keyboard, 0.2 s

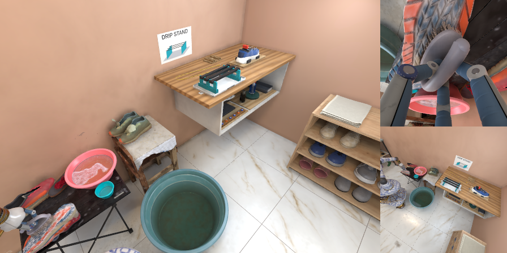R -761 849 360, 11 96 26, -73 -10 67, 0, tips 0 -7 145, 5 2 145, -5 2 146. Base. Camera 1409, -3 64 77, 100 5 0

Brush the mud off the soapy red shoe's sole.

> d16 r10 w16 z31
